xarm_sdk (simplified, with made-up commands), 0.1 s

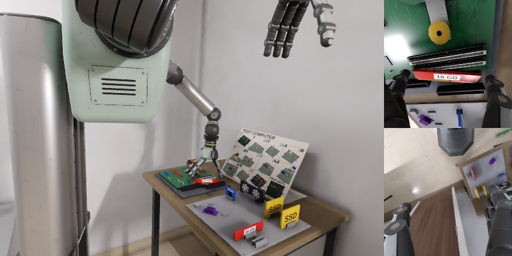R 385 -142 574, 0 0 -100, 0 100 0, 126, tips 0 -75 145, 23 74 147, 0 74 147, -23 74 147. L 410 497 43, -9 -13 -99, 99 6 -9, 126, tips 0 76 145, 23 -102 129, 0 -74 146, -23 -99 132. Base. Camera 91 -561 482, 21 96 -18, 98 -20 5
right.set_servo_cartesian([385.3, -142.5, 574.0, -179.9, -0.1, 180.0])
right.set_gripper_position(850)
right.move_thumb(0.0, -75.3, 145.1)
right.move_index(23.0, 73.6, 146.7)
right.move_middle(0.0, 73.6, 146.7)
right.move_ring(-23.0, 73.6, 146.7)
left.set_servo_cartesian([409.9, 496.9, 43.5, -174.5, 7.2, 94.1])
left.set_gripper_position(850)
left.move_thumb(0.0, 76.0, 144.5)
left.move_index(23.0, -102.3, 129.1)
left.move_middle(0.0, -74.1, 146.5)
left.move_ring(-23.0, -99.4, 132.0)
base.move(0.0, 0.0, 0.0)

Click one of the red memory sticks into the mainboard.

right.set_servo_cartesian([385.4, -142.5, 574.0, -179.9, -0.1, 180.0])
left.set_servo_cartesian([408.9, 496.1, 41.8, -174.5, 7.1, 94.1])
left.move_thumb(0.0, 75.7, 144.5)
left.move_index(23.0, -102.4, 129.0)
left.move_ring(-23.0, -102.4, 128.8)
